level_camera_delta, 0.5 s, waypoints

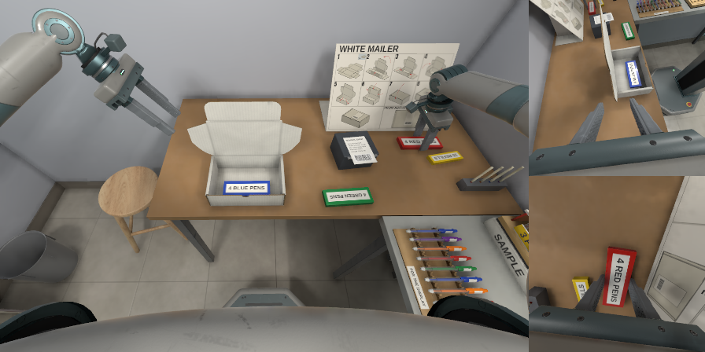R 588 623 578, 26 97 0, -1 0 100, 54. L -252 419 462, 53 85 0, 0 0 -100, 61. Base. Head -1 56. Camera 1420, 0 83 56, 100 0 0

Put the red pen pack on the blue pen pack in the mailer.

R500449500501500500490 L500500500 B500500500
